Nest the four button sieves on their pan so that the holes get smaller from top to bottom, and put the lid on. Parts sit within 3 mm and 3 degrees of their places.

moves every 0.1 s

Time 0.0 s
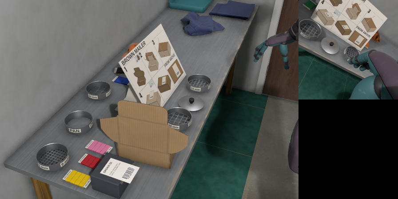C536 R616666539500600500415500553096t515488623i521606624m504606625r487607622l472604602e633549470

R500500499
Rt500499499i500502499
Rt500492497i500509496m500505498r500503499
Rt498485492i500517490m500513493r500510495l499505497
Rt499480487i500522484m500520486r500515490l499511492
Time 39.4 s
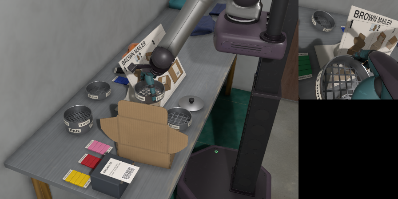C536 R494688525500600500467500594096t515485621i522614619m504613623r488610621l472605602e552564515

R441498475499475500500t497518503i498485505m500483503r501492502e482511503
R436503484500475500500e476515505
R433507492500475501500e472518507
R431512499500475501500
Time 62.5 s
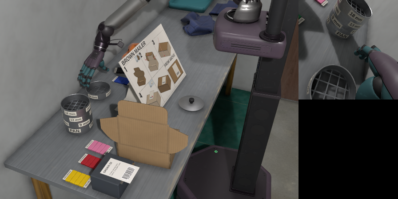C536 R435718591500600500448500414096t515467609i522627609m504628611r488628608l470623586e513610622

R499533501
R500537501
R500533501
R500527501
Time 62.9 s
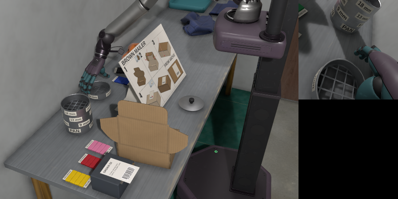C536 R436728591500600500448500414096t515467609i522627609m504628611r488628608l470623586e512620620

R499518501
hold
hold
hold
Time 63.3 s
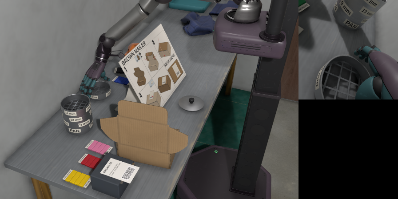C536 R436732591500600500448500414096t515467609i522627609m504628611r488628608l470623586e512624618

hold
Rt500506504i500496504m500495504r500494504l501496504
hold
Ri500495504m500495504r500495504l501497504
Ri500494505m500495504r500496503l501498502
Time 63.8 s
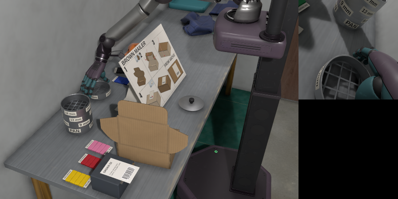C536 R436732591500600500448500414096t515472613i521622614m504622615r488622612l471619590e512624618

Ri500494504m500495504r500496503l501497503
Rt500500501i500493505m500495504r500495503l501495505
Rt500495497i500493504m500495503r500496503l500495504
Ri500499501m500494504r500496503l500495504
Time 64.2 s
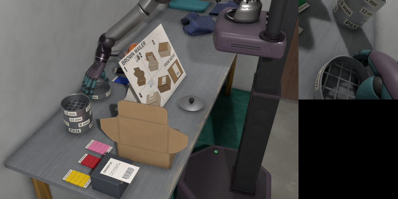C536 R436732591500600500448500414096t515470612i521615619m504616620r488616616l472612597e512624618

Rm500495503r500496503l500495503
Ri500501499m500495503r500495503l500495504
Ri500498501m500499500r500494503l500496503
Rt500505503i499494503m500498500r500495503
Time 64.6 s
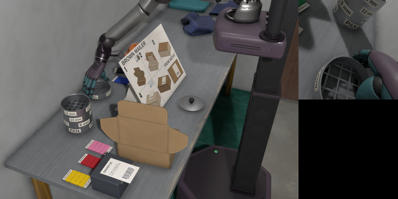C536 R436732591500600500448500414096t516468611i521615619m504612622r488610620l472606601e512624618

Rt500512507i499490504m500495500
Rt500520510i499486505m500493502
Rt500511505i500491503m500496501
Rt500513505i500488505m500492503r500496500l500497502
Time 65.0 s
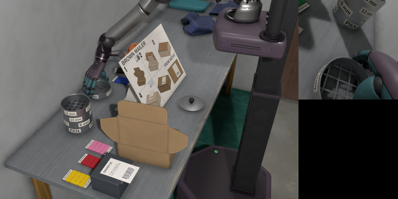C536 R436732591500600500448500414096t515479618i521611621m504609623r488608621l472605601e512624619

R499497501t501514504i500486505m500490503r500495500l500496502
R499487500t500513504i499483506m500489503
R498472498t498513504i499480506m500488502r500495501
R495455494t496514504i499479506r500494501
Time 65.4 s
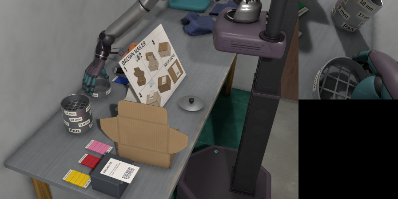C536 R435726591500600500448500414096t517479619i521612621m504609624r487604621l472601603e512620620

R494444487t496516504i499479506
R492439479500499500500
R490439471t496518504i499479506m501488502r501495501
R488442464499498499500
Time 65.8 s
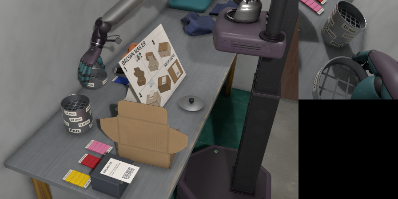C536 R433707583499600501449500414096t517480619i521612621m504609624r487604621l472602603e512603619

R487447457t495517504i499478506
R486454450499498499500
R485463444500498500500
R485472438t495516503r502494502
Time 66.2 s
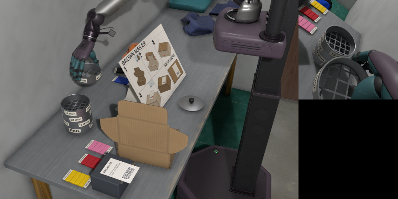C536 R429693567500600500451500413096t516479619i521612622m504609625r487604621l472602603e509593610

R484481434500498500500
R484490432
R485498433
R486504435499499500500
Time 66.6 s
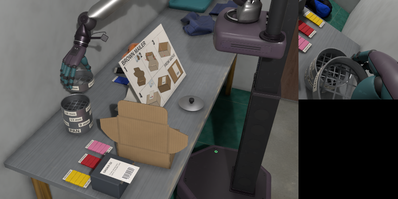C536 R424689545500600500452500412096t516480619i522612621m504609625r488605622l472602603e505592596

R488509444t495514503m501488501r501495501
R490513456
R493513471i498477506r501494501
hold
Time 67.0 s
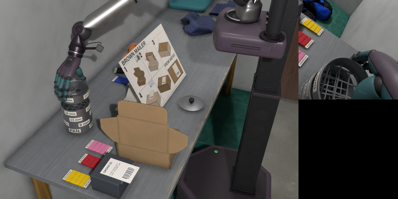C536 R421693531501600500452500412096t515480619i522611622m504609624r488605622l472602603e503599585

hold
R499502499
Rt496513503
hold
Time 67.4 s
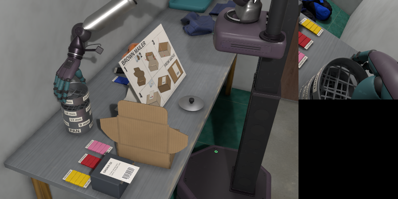C536 R421693530500600500452500412096t515479619i521611622m504609624r488604622l472602603e503600583

R499501501
R499503502
R499506502
R499508502
R498508501t497513503i498477506r501493502
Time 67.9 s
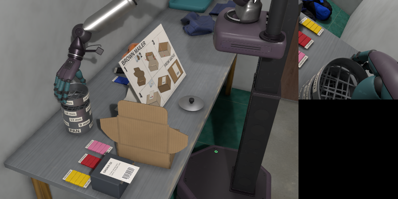C536 R421694531500600500452500412096t515479619i521611622m504609624r488604622l472602603e503601583

R498508501
R499508501
R499508502t497513503i498477506m500489501r502495501
R499508502
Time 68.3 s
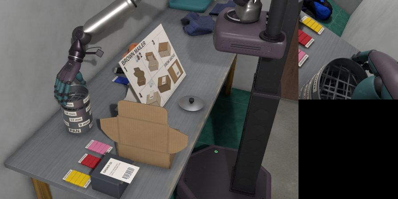C536 R421697531500600500452500412096t515479619i521611622m504608624r488604622l472602603e502603583

R499508502
R499508501
R499508501
R499507501
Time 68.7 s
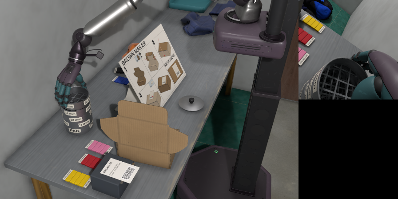C536 R421699531500600500452500412096t515479619i521611622m504608624r488604622l472602603e502605583

R499508501
R499508501
hold
Rt498513503i498476506r501494502
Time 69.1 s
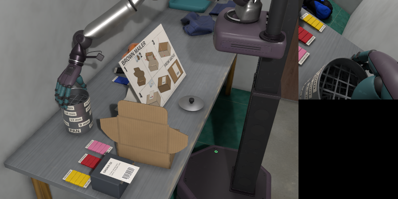C536 R421701531500600499452499412096t515479619i521611622m504608624r488604622l472602603e502606583

R500503501501500499500
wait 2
Rr501495501
R499501501500500500500
hold
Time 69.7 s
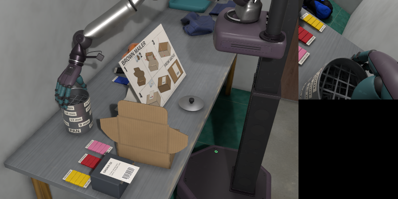C536 R421701531500600500452500412096t516479619i521611622m504608624r488604623l472602603e502606582

hold
hold
R499501501500500500500
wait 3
Rt498511504i499483505m501493501r501497501
Rt499503501i500495502m500498500r500499500
Rt500499499i500501499m500501499r500501499l500501499
Rt500498498i500503498m500504498r500504498l500504498
Rt500496497i500506496m500507496r500505497l500507496
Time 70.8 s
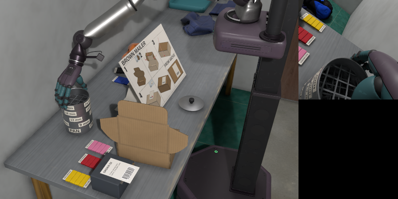C536 R421701530500600499452500412096t516476617i521613621m504610623r487605622l472603602e502606583

Rt500493494i500511492m500512492r500515491l500512491
Rt497494495i500508494l500510492
Rt499500499i500503497m500505496r500510494l499508493
R499500501
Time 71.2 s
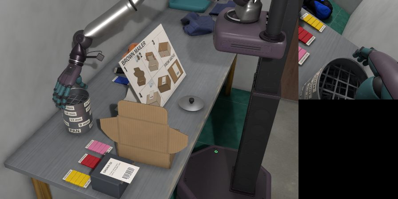C536 R421700530500600500452500412096t515470612i521622614m504622616r487620613l472616593e502606583

R500492502500500499500i500499501
R502480503500499499500
R509465505500498499500l500501500
R517454507500496500500
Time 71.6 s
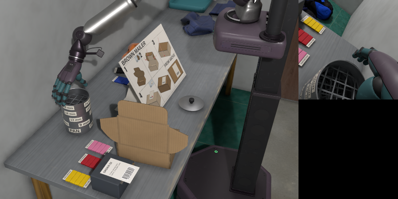C536 R422695531501600500453500412096t514473614i521621615m504621616r487621612l471618592e503601584

R528448510500493500500
R536447513500491500500t501500500
R543449515500489500500
R548451516500488499500
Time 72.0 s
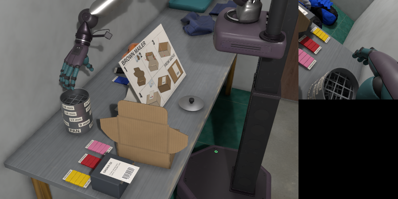C536 R432678534500600500461500408096t515473614i521621615m504621616r487621612l471618591e508582592

R552456517500487499500
R556460517500486499500
R560468517500485499500
R564476517500484499500
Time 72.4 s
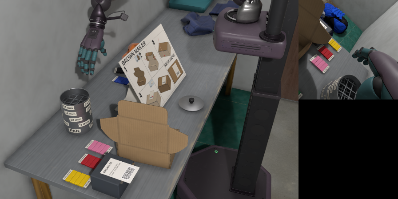C536 R450664539500600500474500403096t515473614i521621615m504621616r487621612l471618591e517566602

R567488517500484499500
R568498517500483499500
R568509518500483499500
R566517518500482499500
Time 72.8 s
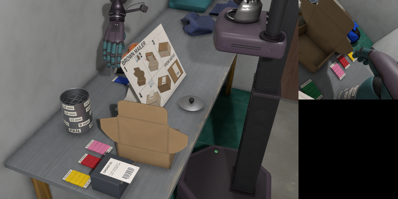C536 R471662544500600500492500400096t515473614i521621615m504621616r487621612l471618591e527557611

R563526519500482499500
R560532520500483499500
R558538521500483499500
R556541521499483499500e502513519
